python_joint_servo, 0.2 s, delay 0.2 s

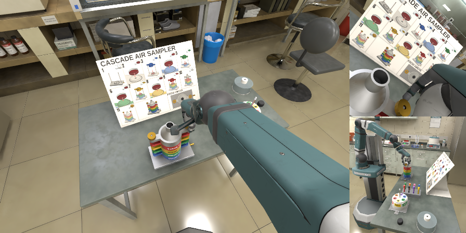R joints -82 6 108 29 0, 116 525 975, 0 0 -100, 13 99 0, 17, tips 13 25 124, 17 69 125, 7 44 70. Torso joints 477. Base. Head 70 52. Camera -34 244 1422, 21 58 -79, 94 -34 0
arm.servo_j([-1.437, 0.110, 1.882, 0.500, -0.005])
arm.gripper.move(0.017)
arm.move_thumb(0.013, 0.025, 0.124)
arm.move_index(0.017, 0.069, 0.125)
arm.move_middle(0.007, 0.044, 0.070)
torso.move(0.477)
base.move(0.000, 0.000, 0.000)
head.move(1.221, 0.907)

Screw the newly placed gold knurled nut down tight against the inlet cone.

arm.gripper.move(0.000)
arm.move_thumb(0.004, 0.039, 0.124)
arm.move_index(0.028, 0.055, 0.123)
arm.move_middle(0.007, 0.044, 0.069)
